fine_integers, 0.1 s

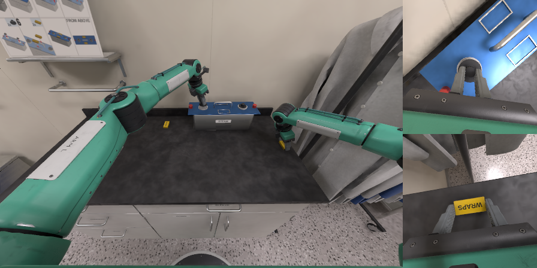R 645 -444 19, 1 -39 -92, -100 -2 -1, 59. L 845 -7 160, 22 -25 -94, -77 -64 -1, 19. Base. Head 0 41. Camera 141 -2 536, 75 0 -66, 0 -100 0
64543,-44365,1927,20204,-19928,4189,5922,84489,-691,15956,26846,-12610,4685,1870,0,0,0,17,7205

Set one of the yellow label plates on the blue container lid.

64546,-44389,1896,20205,-19929,4193,5637,84415,-627,15443,26848,-12608,4689,0,-1,-1,-4,23,7204
